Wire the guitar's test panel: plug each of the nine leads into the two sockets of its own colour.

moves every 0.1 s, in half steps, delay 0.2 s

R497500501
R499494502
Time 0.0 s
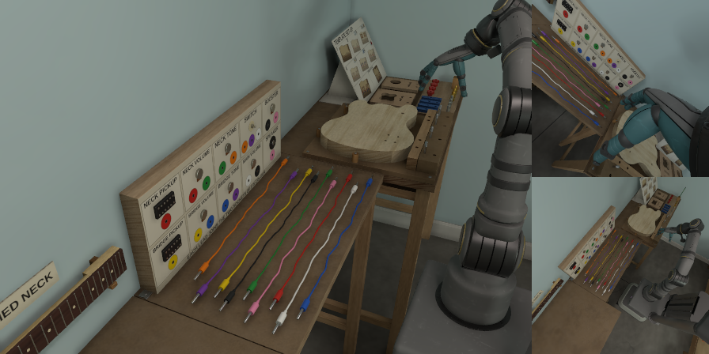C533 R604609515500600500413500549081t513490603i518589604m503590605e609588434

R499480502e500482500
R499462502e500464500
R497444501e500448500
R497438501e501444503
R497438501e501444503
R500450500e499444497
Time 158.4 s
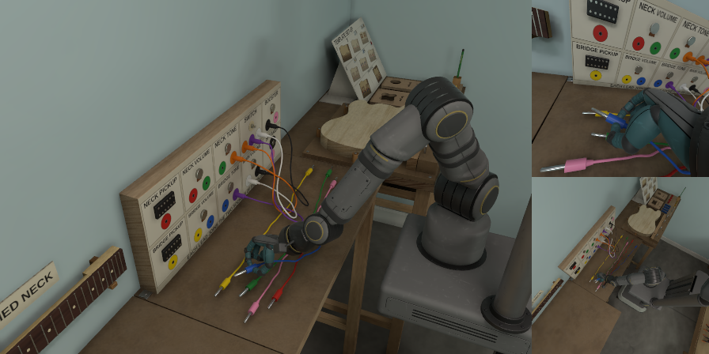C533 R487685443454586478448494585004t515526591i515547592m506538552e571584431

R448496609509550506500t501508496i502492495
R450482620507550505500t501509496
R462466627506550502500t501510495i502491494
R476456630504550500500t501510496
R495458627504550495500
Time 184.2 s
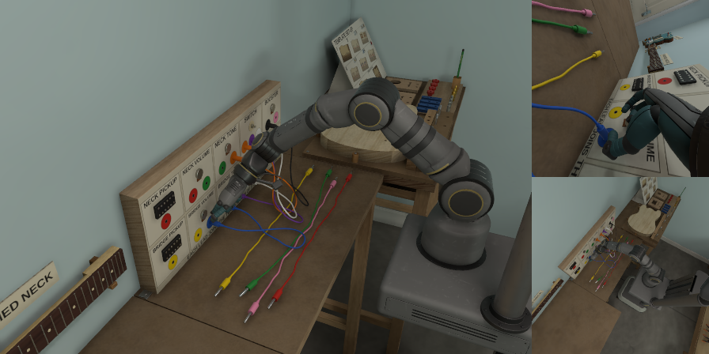C533 R467682487458590516446490416024t514514591i514564592m506536562e553598469

R522502472469540492500
R523502470469540492500
R524502471471540493500
R525502469471540493500
R525502469471540493500
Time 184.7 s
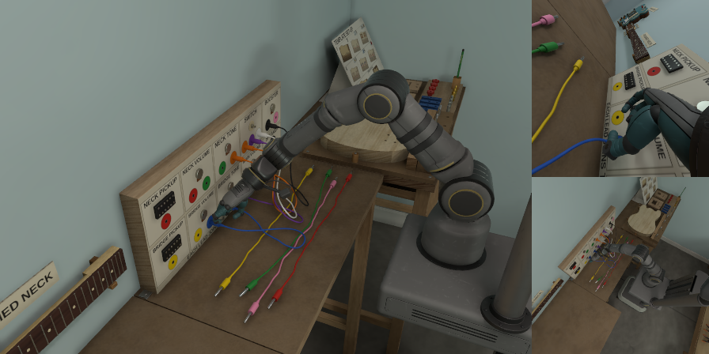C533 R472682481468594505423477441024t514514591i514564592m506536562e558592467

R527500470471540493500
R528500468469540492500
R528498468471540493500
R530498469471540493500
R531500465471540493500
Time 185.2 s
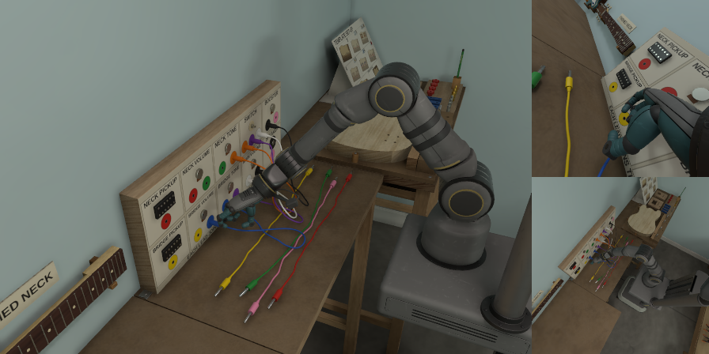C533 R477682474473596494409472471024t514514591i514564592m506536562e562587465

R533500466471542493500
R536500465471542493500
R536500463471542493500
R538502464471540493500
R539504462471540493500
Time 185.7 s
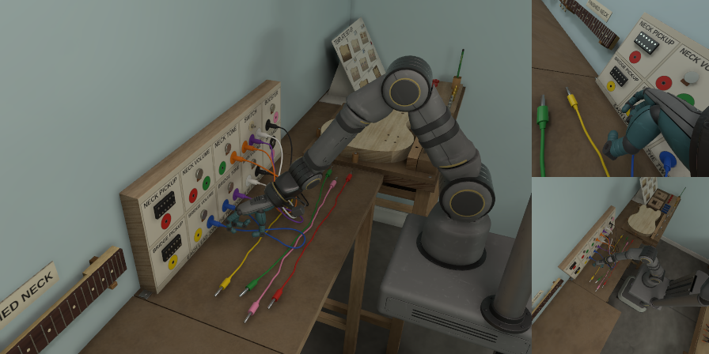C533 R484682467474595482404474504024t514514591i514564592m506536562e567583460

R539506462470540494500
R536508463470540494500
R531510465470542494500
R526514467471542493500
R517518472471540493500
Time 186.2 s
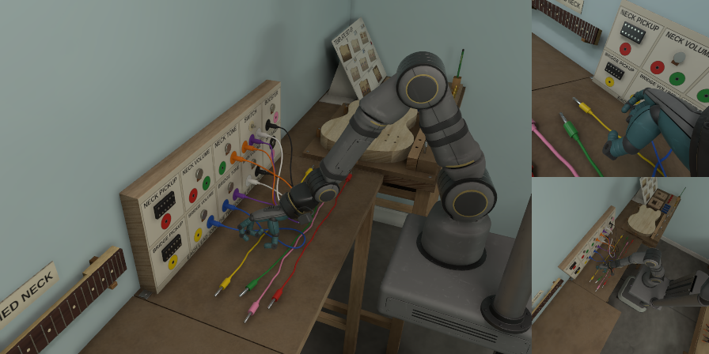C533 R491683458471591470408482536024t514514591i514564592m506536562e571580456

R511520477473538493500
R503522482474532494500
R498522484480526496500
R493526484486518497500
R491526486492512499500
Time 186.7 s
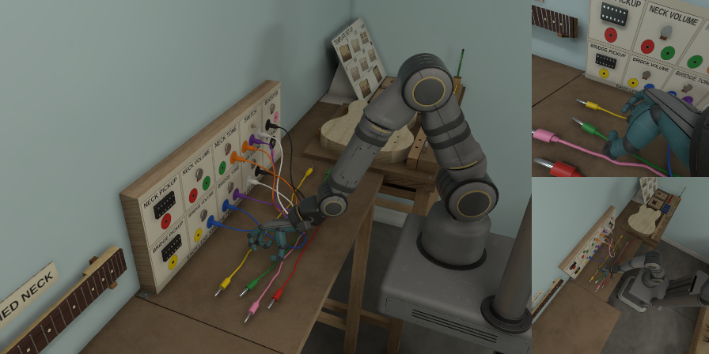C533 R494687453466585461421496561024t514514591i514564592m506536562e569581452

R493520491
hold
hold
R499500502
hold
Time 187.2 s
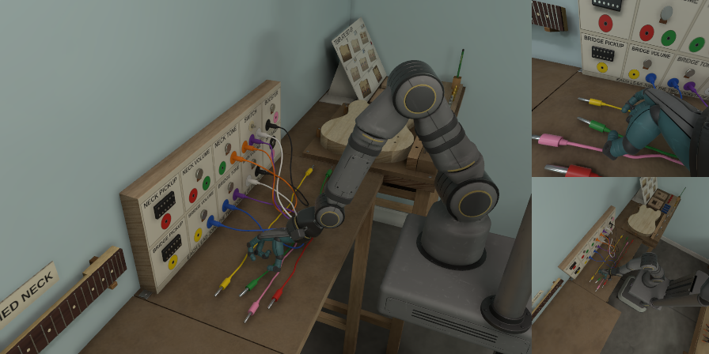C533 R493691450464584459425500566024t514514591i514564592m506536562e566583451

hold
R488512491498498499500t500505500i500495500
R478526478498496499500e467522485
R471542471i500495500e454534481
R472548472500494500500i500495500e451538483
R478544478i500495500
R486534486t501502500i501495500
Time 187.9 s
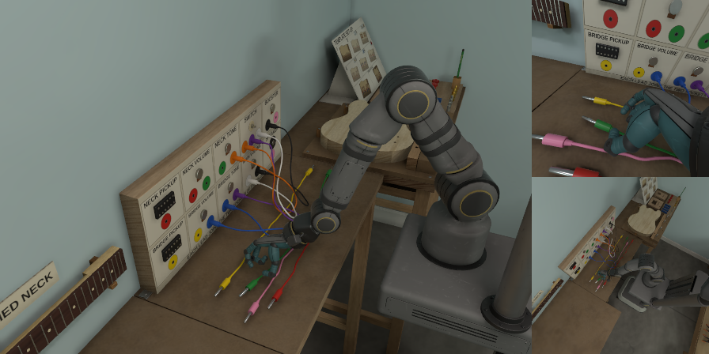C533 R489695447465584458424500565017t514519591i514559592m506536562e560588449

R494520493t501503500i501495500
Rt501504500i501495500
Rt500504500i500495500
R499500502t500504500i500495500
Rt500504500i500495500
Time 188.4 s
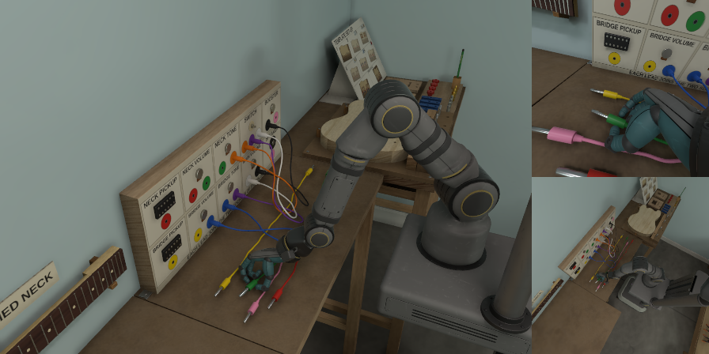C533 R487701444465584458423500564010t514522591i515552592m506536562e556591448

Rt500504500i501495500
Rt500502498i501497498
Rt501509495i502491494m500500498
Rt502516491i503485490m500500497
Rt502517491i503484490
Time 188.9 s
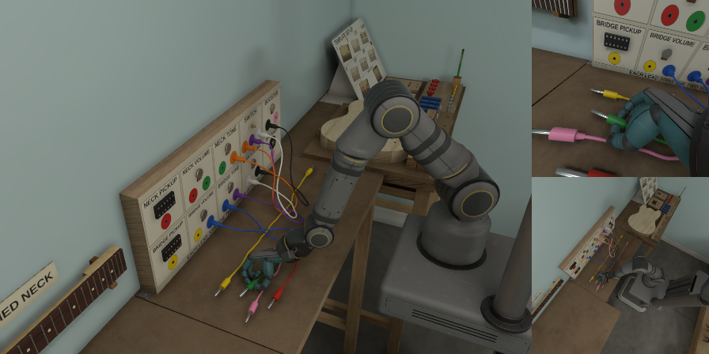C533 R487701444465584458423500564004t515525591i516548592m506536562e556591448

Rm500500497
Rt502517491m500500497
Ri504484489
R501488503m500500497
R501466503
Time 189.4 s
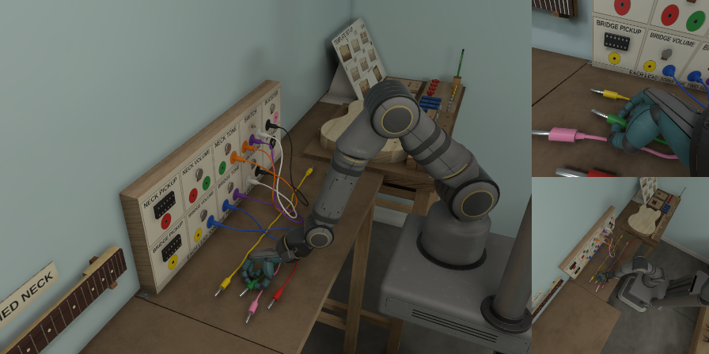C533 R487701444465584458423500564003t515526590i516547592m506536557e556591448

R503448503499508504500
R504442506498518510500t502518491i504483489m500500498
R507444509499528514500
R510446517497536518500
R514448525496542520500i504483488m500501499
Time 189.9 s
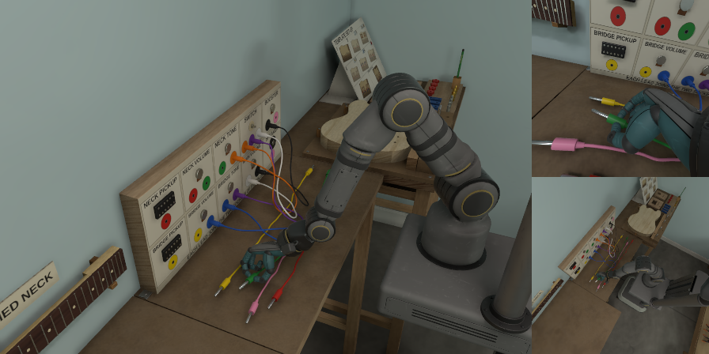C533 R487693445460582459427498568003t515527591i515547592m506536554e562586446

R519450533497546518500
R522452541498548516500
R526454547499550513500
R531458551499550508500
R536462555501550503500
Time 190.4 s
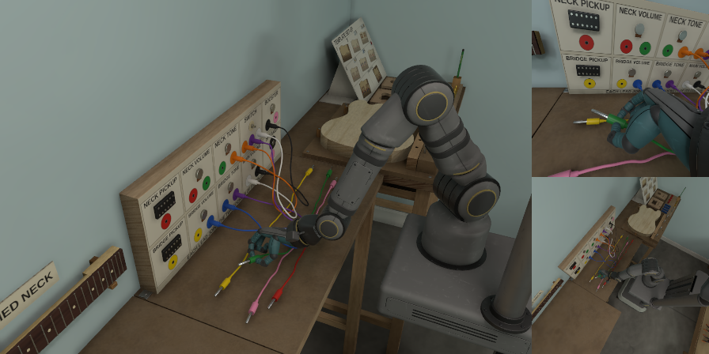C533 R489684450442576471447492585003t515527591i515547592m506537553e568582443

R544468558501550496500
R553474562504550491500
R560482565503550486500
R568488566504550484500
R564492571502548484500
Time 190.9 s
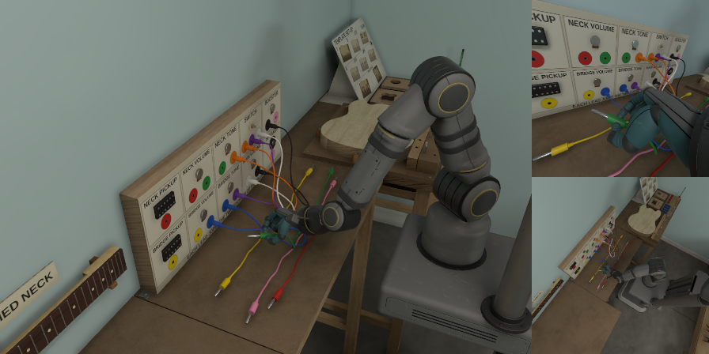C533 R498676463435576496483490598003t515527591i515547592m506537553e577578443

R558492577500546483500
R536486583496544483500
R508478587493542486500
R473466590489538489500
R440458592486534492500
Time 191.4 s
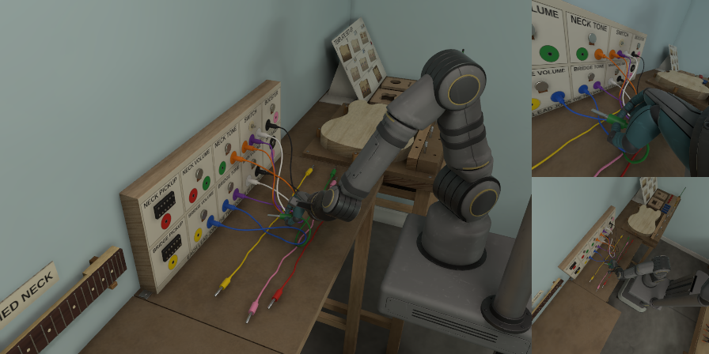C533 R509673478445582516514490599003t515527591i515547592m506537553e580576447

R417452590483532495500
R407452583479528498500
R409458571478524502500
R419470558478520502500
R428480547484516502500
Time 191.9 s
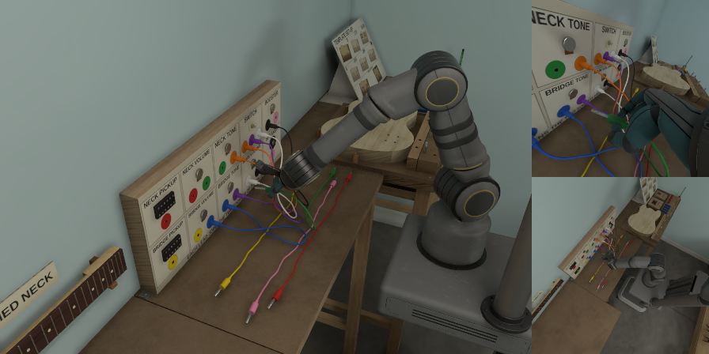C533 R496665496454587518537500593003t515527591i515547592m506537553e571580450

R432488540
R445494530
R467498519497502501500
hold
hold
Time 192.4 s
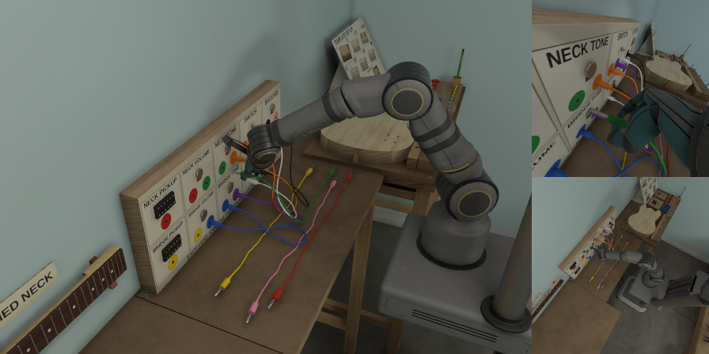C533 R482662504455588515545508589003t515527591i515547592m506537553e562586454

hold
hold
R496494505
R491490507
R487490510
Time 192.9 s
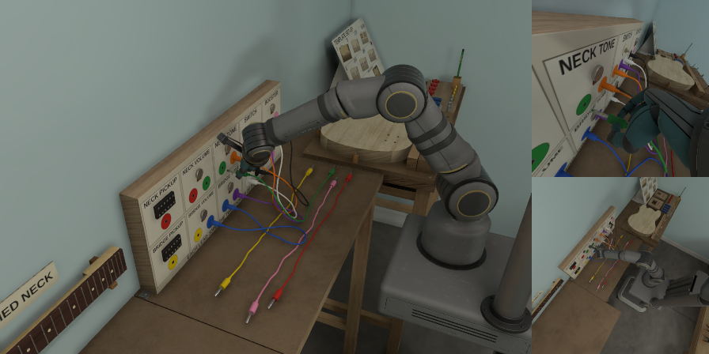C533 R481662505454588514545509589003t515527591i515547592m506537553e561586455

R486494509
R488496508
R488498508
R488500508
R489500506
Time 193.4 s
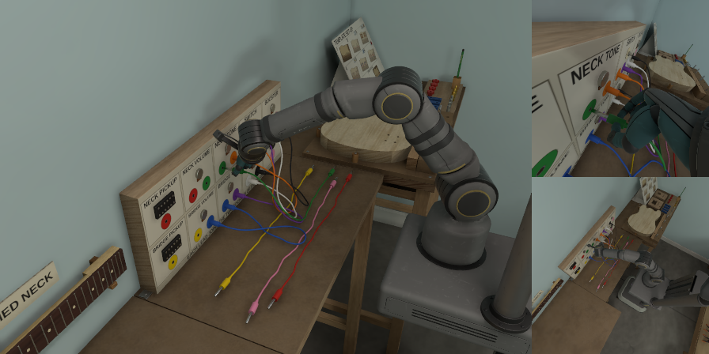C533 R479661506455588514545509589003t515527591i515547592m506537553e560588455

R491500505
hold
hold
hold
hold
